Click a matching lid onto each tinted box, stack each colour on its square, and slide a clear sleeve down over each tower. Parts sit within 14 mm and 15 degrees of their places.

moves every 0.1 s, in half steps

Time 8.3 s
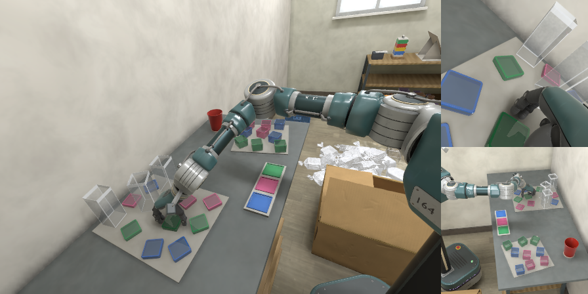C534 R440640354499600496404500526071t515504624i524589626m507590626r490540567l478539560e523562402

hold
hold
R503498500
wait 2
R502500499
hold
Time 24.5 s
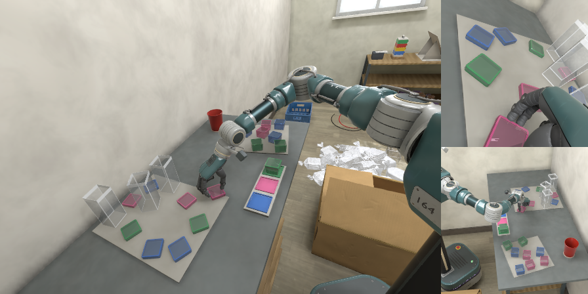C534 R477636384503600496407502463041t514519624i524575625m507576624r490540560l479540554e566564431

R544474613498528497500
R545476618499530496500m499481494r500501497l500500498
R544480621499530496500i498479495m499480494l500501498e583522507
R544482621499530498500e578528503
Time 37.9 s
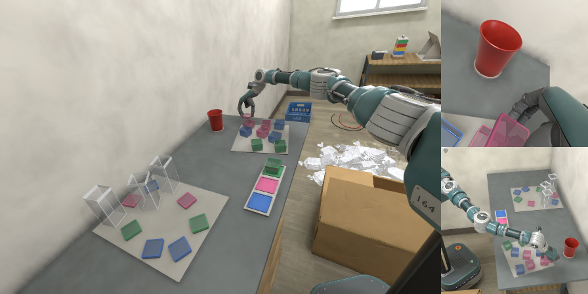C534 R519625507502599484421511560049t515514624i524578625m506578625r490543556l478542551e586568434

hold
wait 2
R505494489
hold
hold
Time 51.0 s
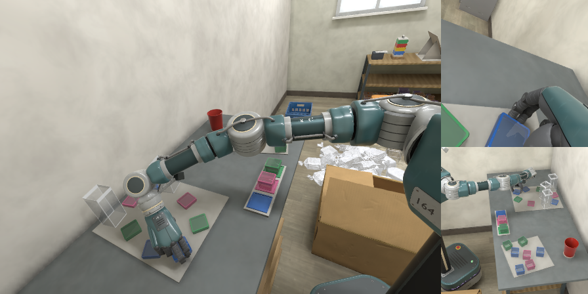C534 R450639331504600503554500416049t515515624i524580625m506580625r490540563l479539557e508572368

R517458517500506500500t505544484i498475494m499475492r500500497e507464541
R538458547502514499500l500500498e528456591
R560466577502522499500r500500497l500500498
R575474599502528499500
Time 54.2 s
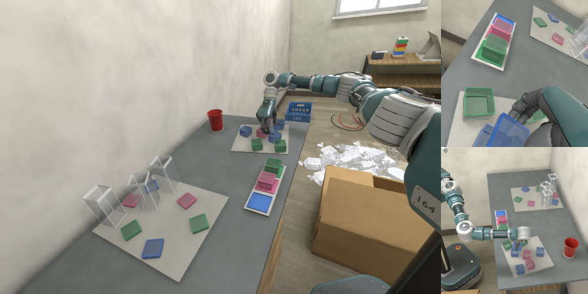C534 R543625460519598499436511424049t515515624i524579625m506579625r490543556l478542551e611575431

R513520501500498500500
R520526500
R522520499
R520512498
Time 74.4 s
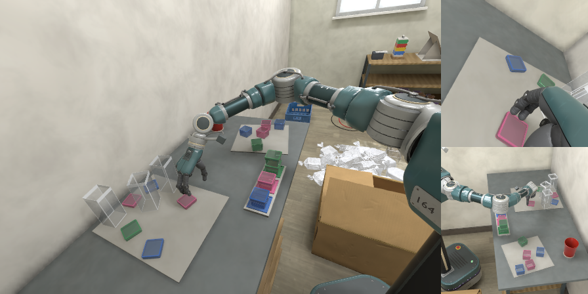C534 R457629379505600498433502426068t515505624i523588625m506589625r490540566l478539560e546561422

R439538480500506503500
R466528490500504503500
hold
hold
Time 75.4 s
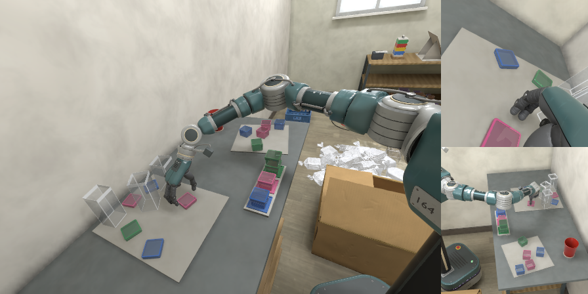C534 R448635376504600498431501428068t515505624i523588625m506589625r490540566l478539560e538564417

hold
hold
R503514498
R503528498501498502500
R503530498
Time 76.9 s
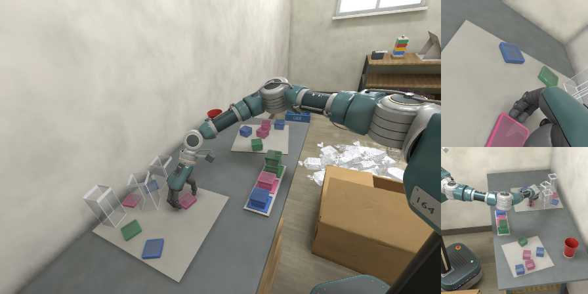C534 R449640376503600498431501427056t515512624i523582625m506583625r490540566l478539560e538566416

Rt500504500i500495500m500495500
Rt500499500i500501500m500495500
Rt500508500i500496500m500497500
Rt502527496i499488499m500490498r500500498l501501498
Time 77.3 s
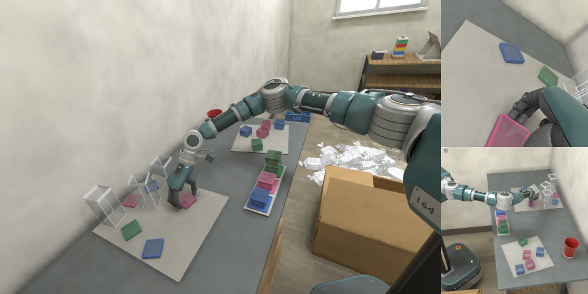C534 R449640376503600498431501427053t515511624i523580625m506580625r490540566l478539560e538566416

Rt504543488i499480496m499483495r500500497
R504496502t504545485i498477495m499480493l501500497
R517488517t504545484i498475494m499477493r500500497l501500497
R534478537500500497500r500500497
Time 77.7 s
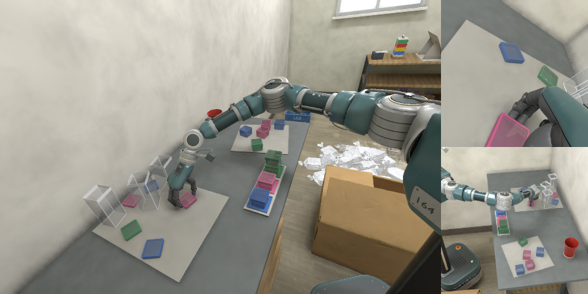C534 R450640377503600498432501427049t515515624i524579625m506580625r490540563l479539557e539566417

R556474561l500500498
R571476579499498496500t504545484r500500497l500500498
R582478594
R582480598499500496500r500501497l500501498
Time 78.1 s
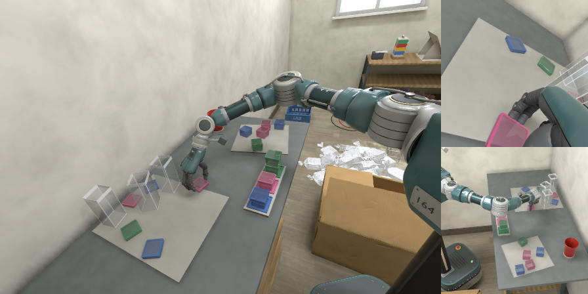C534 R462635393506600498432502427049t515515625i524579625m506579625r490540559l479540554e553565426

R584482597501500494500
R583484596501500494500
R584484597501500494500r500501498l500501498
R585484599
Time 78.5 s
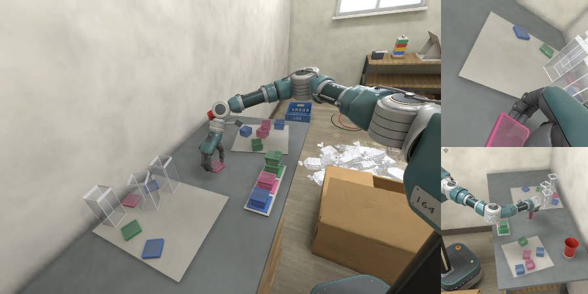C534 R479632413509600498432505427049t515515625i524579625m506579625r490541557l479541552e569565432

R584484597499498496500
R584486597501498494500r499502499
R581488597501500494500
R584488597501500494500
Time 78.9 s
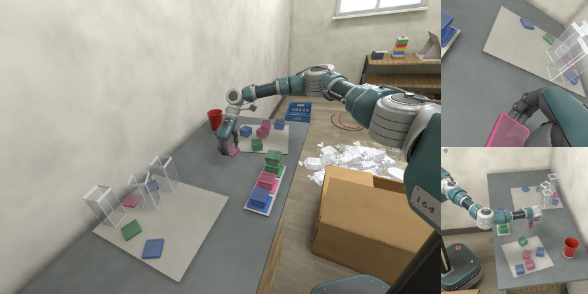C534 R496629434512599498432507427049t515515625i524579625m506579625r490543556l478541551e582565434

R584488597
R584488597501500494500
R584488597501500494500
R583490596501498494500
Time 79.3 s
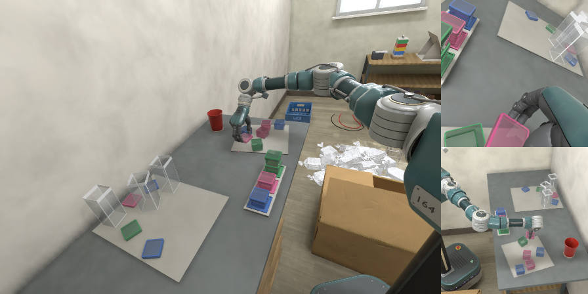C534 R513626455515599498433509427049t515515625i524579625m506579625r490543556l478541551e589564435

R581492592
R573492585501500494500
R558496567
R540498545
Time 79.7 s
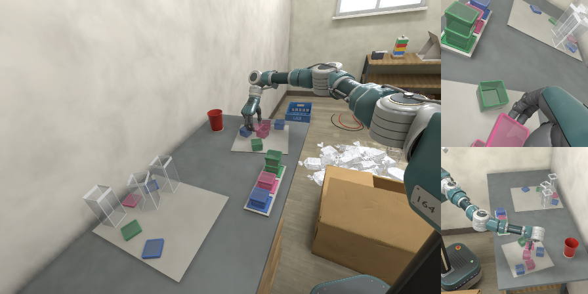C534 R527625473517598498433510426049t515515625i524579625m506579625r490543556l478541551e587564434

R522500521
Re484514499
hold
hold
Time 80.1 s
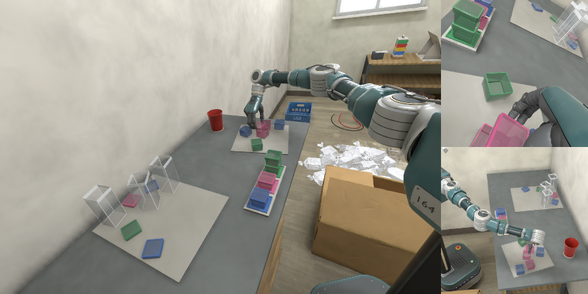C534 R530625476518598498433511426049t515515625i524579625m506579625r490543556l478541551e586565434

hold
hold
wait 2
R500498493
hold
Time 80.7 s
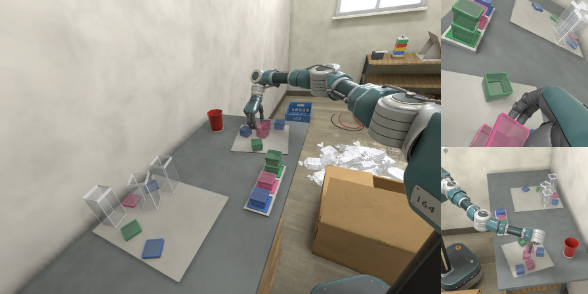C534 R529625476518598498433511426049t515515625i524579625m506579625r490543556l478541551e586565434

hold
hold
R513510498499500498500
R523522498497500500500
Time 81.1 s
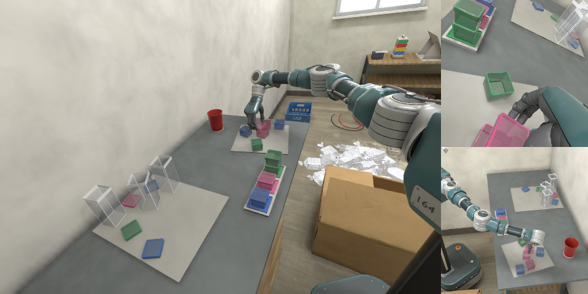C534 R531627476519598498433511426049t515515625i524579625m506579625r490543556l478541551e586565434

R528522497497500500500e500510500
R525516497
R521508495
R517502496501500502500
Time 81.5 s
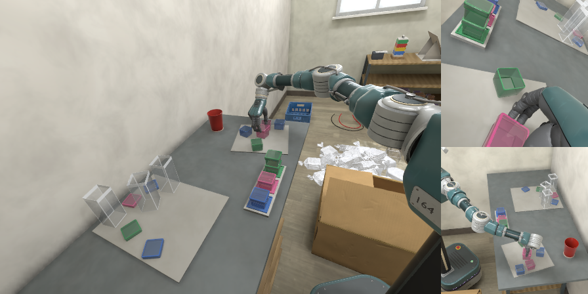C534 R535630476519598497433510426049t515515625i524579625m506579625r490543556l478541551e589566435

R512504496499500513500
R507512495499500523500
R507520495499500523500
R505522497500500514500
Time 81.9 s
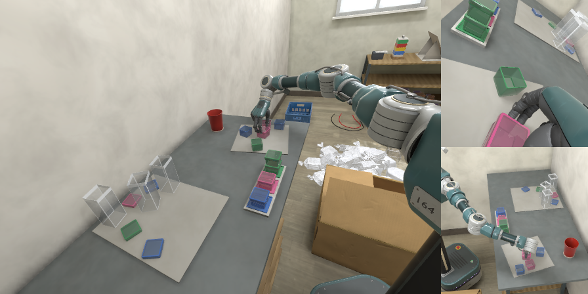C534 R536633476505600496433501426049t515515625i524579625m506579625r490543556l478541551e594567434

R503524498
R502530499
R502528499
hold
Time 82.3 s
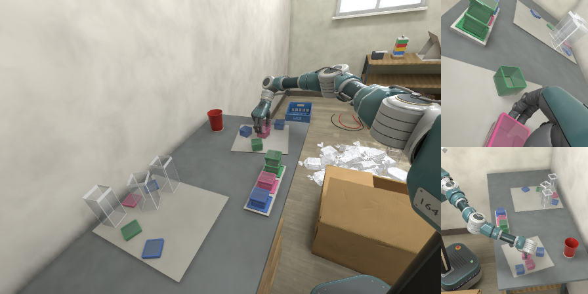C534 R536633476503600496432500426049t515514624i524578625m506579624r490543556l478541551e594568434

hold
R503502498
R502478496
R500456483499498498500
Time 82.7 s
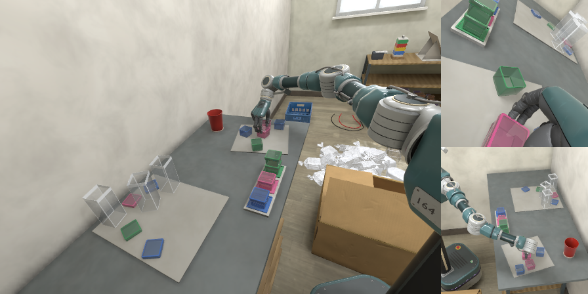C534 R536631476505600496433500426049t515514624i524578625m506579625r490543556l478541551e595567434

R496438463498496501500
R492430430500494500500e553498492
R486432404500492500500
R480438386498492501500
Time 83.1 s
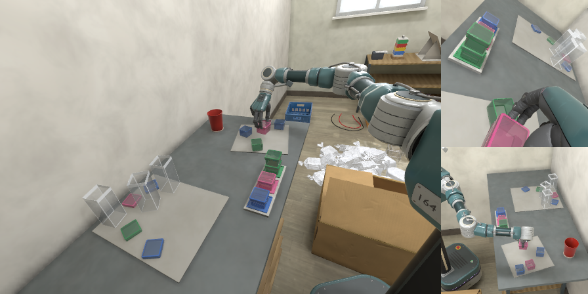C534 R534618461504600497436500423049t515514624i524578625m506579625r490543556l478541551e606567433

R477448379500490500500
R477454374500490500500
R474460371497490500500
R476468370497490500500
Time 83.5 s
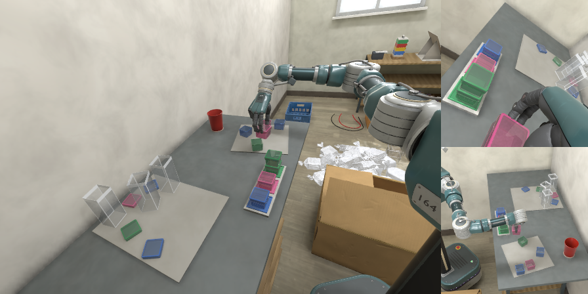C534 R529609436505600497441500419049t515514624i524578625m506579625r490543556l478541551e615566431

R476474370497488500500
R478480369498488501500
R476486367498488501500e486502505
R475496365498490501500e473502507
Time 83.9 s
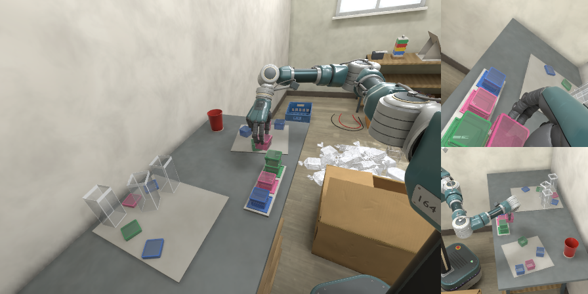C534 R525606409505600497448500414049t515514624i524578625m506579625r490543556l478541551e614565431

R476508370497490500500e464502508
R477526381500490500500
R481546401500492500500
R490556434498494501500
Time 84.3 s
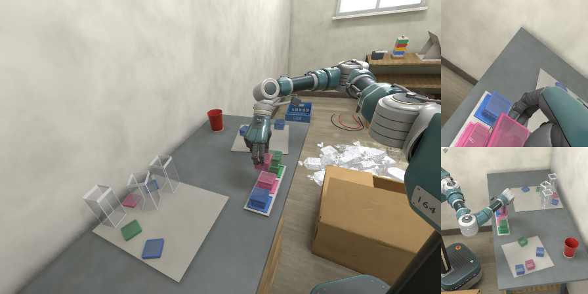C534 R521612387505600498454500411049t515514624i524578625m506579625r490543556l478541551e606564433

R496550466
R499532488
R500512497500500500500
hold
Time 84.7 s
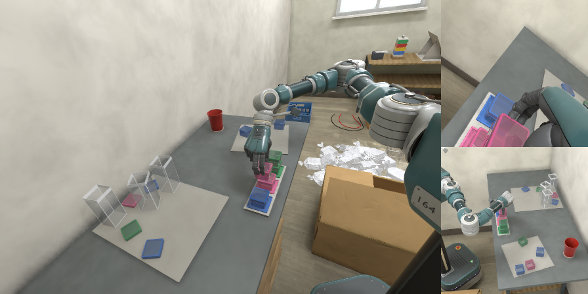C534 R521617385505600497454500411049t515514624i524578625m506579625r490543556l478541551e604564433

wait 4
R500500500
hold
hold
hold
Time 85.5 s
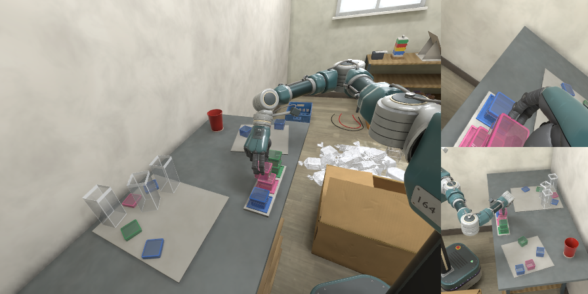C534 R521618385505600497454500411049t515514624i524578625m506579625r490543556l478541551e604564433

R513506501503502500500
R522510504
R522514504
R513514501
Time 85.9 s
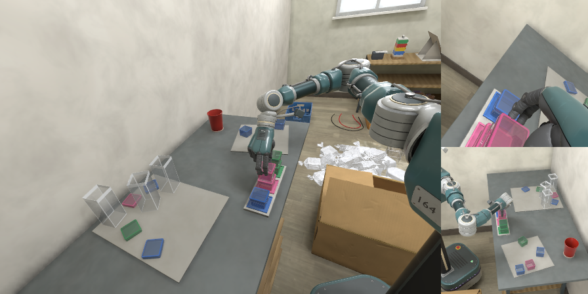C534 R524620386505600498454500411049t515514624i524578625m506579625r490543556l478541551e608563433

R506514498
R503512498
hold
hold
Rt503536490i498482497m500483495
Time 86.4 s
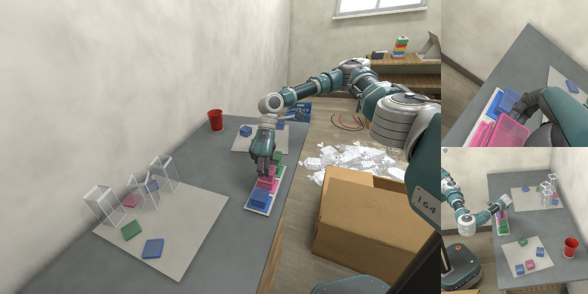C534 R525622386505600498454500411049t515514624i523579625m506579625r490543556l478541551e608563433

Rt501513499i499494500m500494499
Rt500499500i500501500m500501500
Rt500499500i500501500
Rt500499500i500502500m500502500
Rt500499500i500502500m500502500
Rt500494499i500505500m500505500r500499501l500499501
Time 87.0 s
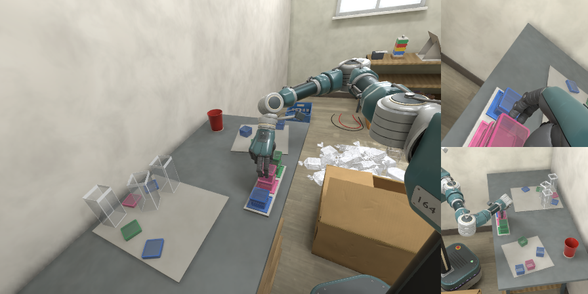C534 R525622386505600498454500411055t515511624i523581625m506581625r490543556l478541551e608563433

Rt500490499i500510500m500510500r500499502l501498503
Rt500493500i500508500m500508500r500498506l501498505
Rt500497500i500503500m500504500r500499504
R498496497t500501500i500499500m500499500r501497504
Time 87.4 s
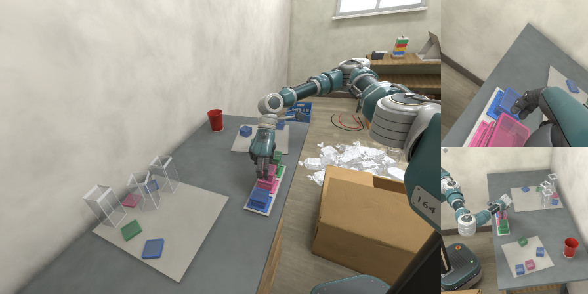C534 R525622386505600498454500411072t515503624i523590625m506590625r490541561l479539555e608563433

R490478493501504502500t500502500r500498503l500500502
R477458485501508502500r500499503
R448454468500518500500r500500502l500500502e453506509
R419466452500526500500r500500502
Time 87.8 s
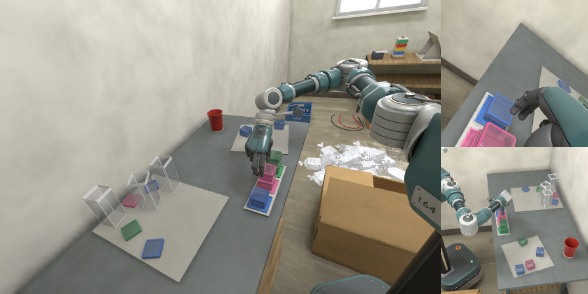C534 R519615383504600498448501414069t515505624i523589625m506589625r490539564l478539557e604563433

R397482441500532500500r500500502l501500502
R388496435500536500500r500501501
R386508434500538500500r500501501
R388514435500536500500
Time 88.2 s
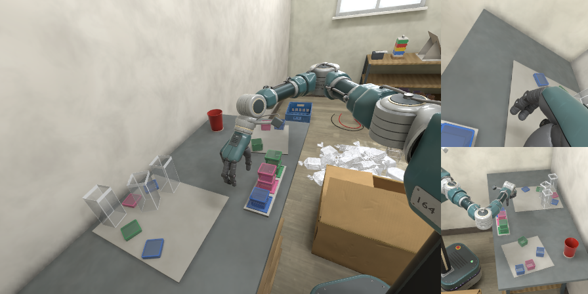C534 R497614371504600498429502429069t515505624i523589625m506589625r490540566l479539559e580564434

R388520435501536502500
R388524435501538502500e378508467
R390528436500538503500e385506456
R391526437500536503500e388506447
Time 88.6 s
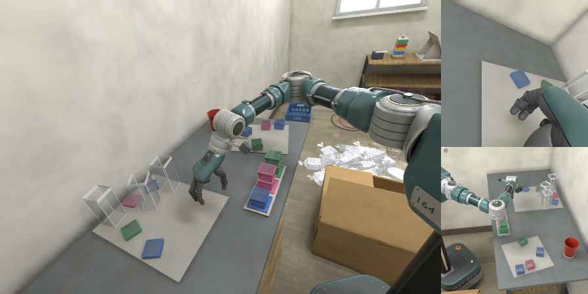C534 R474619357504600497414502450069t515505624i523589625m506589625r490540566l479539559e555565427

R391532437501536502500
R390534439501536502500
R390538439501536502500
R393538439501536502500
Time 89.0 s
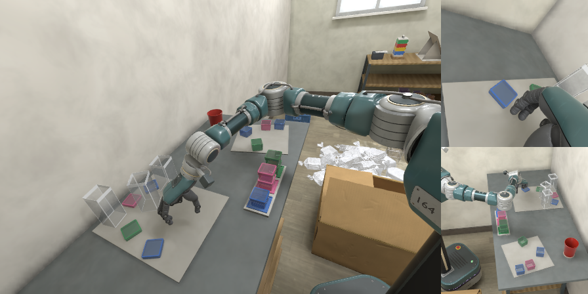C534 R451626344503600496404501472069t515505624i523589625m506589625r490540566l479539559e533568412

R398538443501534502500e415518406
R406536447502532503500e427514405
R427530459502526503500
R450524472501518502500
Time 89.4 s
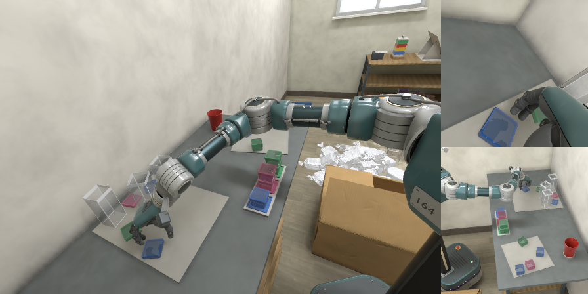C534 R432633333501600497400501494069t515505624i523589625m506589625r490540566l479539559e518572393

R476514490501510502500
R493506497
hold
hold
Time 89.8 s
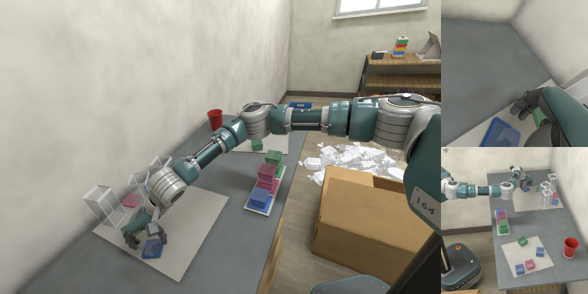C534 R429635332500600497400500498069t515505624i523589625m506589625r490540566l479539559e516573389

R502514499
R500528497
R502530499
R502520499
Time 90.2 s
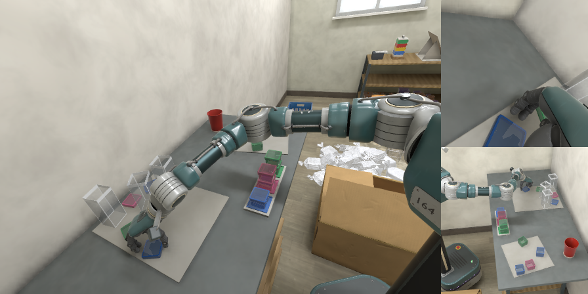C534 R429639331500600497400500498069t515505624i523589625m506589625r490540566l479539559e516575389

R503510500
hold
R502498499
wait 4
R503496498
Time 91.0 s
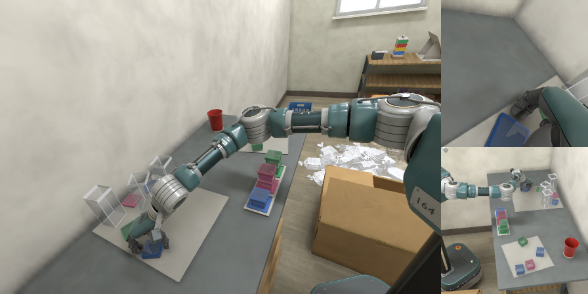C534 R429640332500600497400500498069t515505624i523589625m506589625r490540566l479539559e516576388

hold
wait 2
Rt500504500i500497500m500497500
Rt500507500i500495500m500495500
Ri500495500
